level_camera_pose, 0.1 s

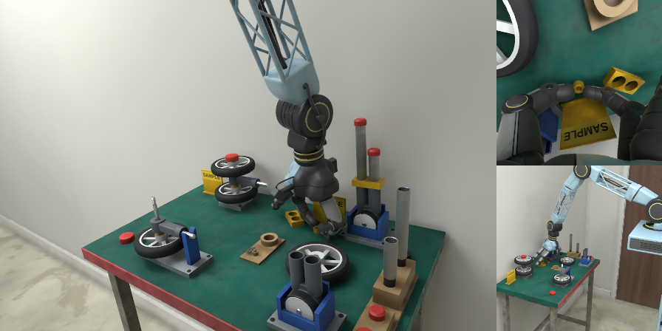R 115 410 698, 9 98 15, -49 -9 87, 11, tips 0 -19 158, 30 125 157, 0 16 161, -30 125 157. Camera 420, -4 33 94, 99 11 0
R529602425509598515451491587011t500500500i500500500m500500500r500500500

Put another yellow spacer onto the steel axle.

R529603425509599515451491587000t500501498i500498502m500495497r500498502
